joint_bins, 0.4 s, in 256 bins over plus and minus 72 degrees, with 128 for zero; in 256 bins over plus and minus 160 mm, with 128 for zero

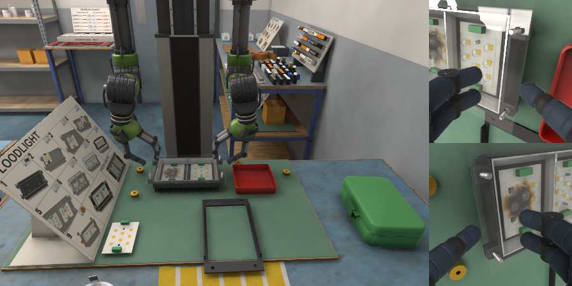R joints -11 -3 111 -11 -109 -81, 428 -102 860, 0 50 -87, 1 87 50, 35, tips 0 -27 145, 12 25 147, -12 26 146. L joints -5 -4 111 -11 -108 -88, 429 140 860, 0 -50 -87, 0 87 -50, 35, tips 0 26 146, 12 -25 146, -12 -25 146. Torso joints 658. Base. Camera 1183 70 1347, -87 4 -50, 5 100 1

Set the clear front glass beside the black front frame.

127 128 119 129 137 130 71 128 128 128 128 128 128 128 128 128 128 126 121 129 138 131 71 128 128 128 128 128 128 128 128 128 128 128 128 128
